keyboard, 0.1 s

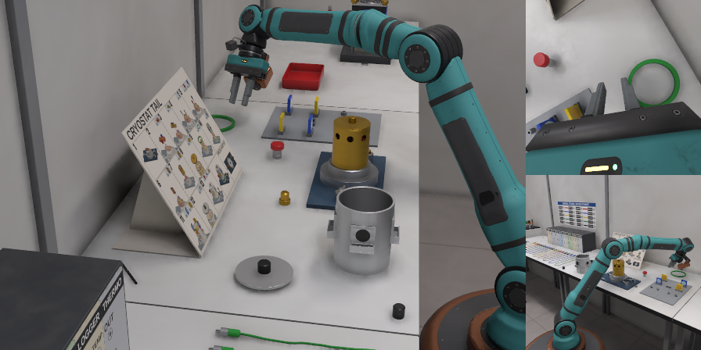R -62 740 2003, -23 86 -45, -88 1 47, 28. Camera 827, 0 44 90, 100 -1 0

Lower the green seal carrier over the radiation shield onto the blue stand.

> a2 f9 w2
